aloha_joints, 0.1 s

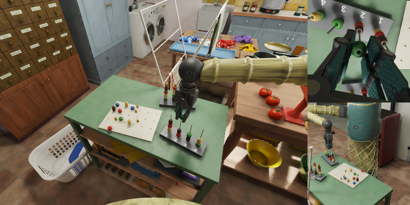R joints 108 47 75 125 98 82 -72, 591 -131 182, 1 0 -100, 54 84 0, 21. Torso joints 626. Base. Head 0 43. Camera 133 -1 680, 74 0 -68, 0 -100 0
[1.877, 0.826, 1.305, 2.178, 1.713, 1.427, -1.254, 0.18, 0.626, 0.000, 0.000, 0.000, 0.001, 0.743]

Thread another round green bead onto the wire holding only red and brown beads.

[1.872, 0.825, 1.300, 2.185, 1.705, 1.420, -1.247, 0.15, 0.626, 0.000, 0.000, 0.001, 0.002, 0.743]
